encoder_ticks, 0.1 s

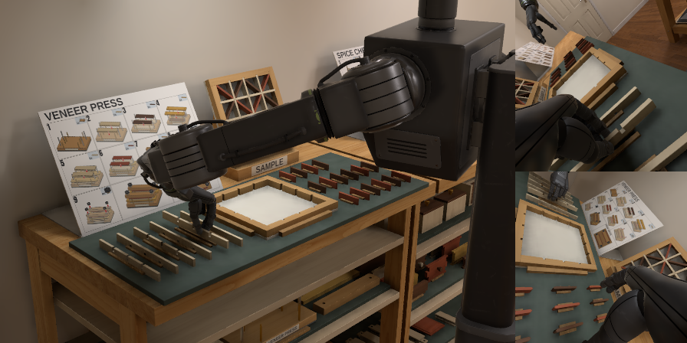R joints -38 61 38 118 83 -63 -24, 379 -413 163, 0 0 -100, 87 50 0, 81, tips 13 -11 103, 20 89 104, 5 90 105, -9 33 56, -18 32 50. L joints 67 28 -92 70 113 -57 -78, 511 62 42, 1 0 -100, 27 96 0, 2, tips 12 -32 105, 17 -47 105, 3 -47 104, -8 -34 56, -18 -33 50. Torso joints 831. Base. Camera -320 1216 705, 48 -80 -35, -86 -51 0
1613,2747,2484,3390,2993,1337,1776,81,13,-11,103,20,89,104,5,90,105,-9,33,56,-18,32,50,2815,2364,997,2843,3338,1399,1160,2,12,-32,105,17,-47,105,3,-47,104,-8,-34,56,-18,-33,50,831,0,0,2048

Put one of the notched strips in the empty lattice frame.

1613,2747,2486,3390,2994,1336,1776,81,13,-10,103,19,89,104,5,90,105,-9,34,56,-17,32,50,2850,2375,981,2890,3339,1415,1224,0,13,-40,103,18,-43,104,3,-43,103,-8,-34,55,-18,-33,50,830,0,0,2048
